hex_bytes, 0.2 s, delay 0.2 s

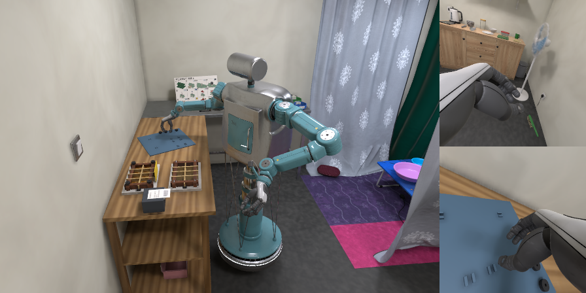R -409 943 2048, -4 99 -10, -93 0 37, 36, tips 15 21 125, 24 73 125, 6 72 125. L 89 799 956, -76 57 -31, -38 0 92, 13, tips 15 -33 124, 21 -61 125, 4 -61 125. Base. Camera 1020, -1 47 88, 100 1 0

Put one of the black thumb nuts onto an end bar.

6C29687FD7FF7929B39EB800800800800800800800800800800800800800800800DD9800800800800800800800800800800800800
